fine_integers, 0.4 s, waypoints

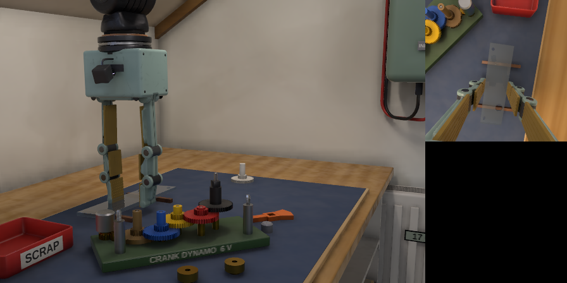R 1055 -225 44, -2 1 -100, 100 -2 -2, 56. Camera 570 426 259, 44 -88 -16, -89 -45 0
105471,-22500,4425,-22223,-21857,97,5550

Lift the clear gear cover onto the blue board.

105974,-22825,3724,-22315,-22062,25,4619
